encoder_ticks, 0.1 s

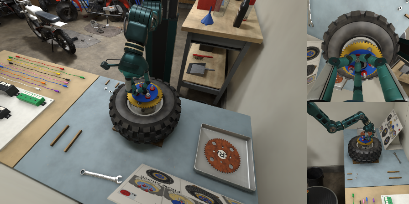R joints -6 28 84 -11 -74 -164, 596 29 221, 0 0 -100, -98 20 0, 10, tips 0 -13 153, 11 6 152, -12 7 153. Torso joints 835. Base. Camera 961 175 615, -63 -13 -77, -22 98 1
1985,2372,3000,1919,1207,187,10,0,-13,153,11,6,152,-12,7,153,835,0,0,2048

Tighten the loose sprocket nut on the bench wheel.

1961,2386,2975,1805,1168,363,0,0,6,141,-12,-7,135,12,-7,136,835,0,0,2048
